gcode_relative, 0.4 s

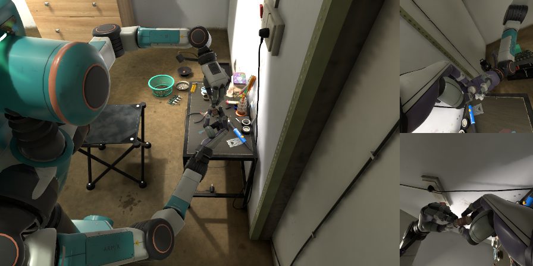R 520 394 602, -21 77 60, 97 26 0, 16, tips 15 32 121, 25 69 123, 6 57 120, -8 28 67, -18 30 59. L 516 403 639, 4 -13 -99, -53 84 -13, 6, tips 14 -36 122, 24 -60 122, 6 -54 122, -8 -29 65, -17 -31 57. Camera 486 -317 1223, -2 70 -72, 100 2 0

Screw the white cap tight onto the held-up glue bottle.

T1 G91 G1 X-5.9 Y17.9 Z-5.9 A-3.7 B-2.5 C0.1 S35.4
T1 M100 (thumb) -0.1 -3.4 0.5
T1 M100 (index) -0.5 -1.4 0.3
T1 M100 (middle) -0.2 7.4 1.3
T1 M100 (ring) 0.2 1.6 5.1
T1 M100 (little) -0.3 1.8 4.8
T2 G91 G1 X-6.3 Y19.6 Z-6.6 A0.0 B0.0 C0.0 S0.0
T2 M100 (thumb) 0.2 0.5 0.1
T2 M100 (index) -0.5 1.1 0.0
T2 M100 (middle) 0.0 3.3 -1.0
T2 M100 (ring) 0.0 0.0 -1.0
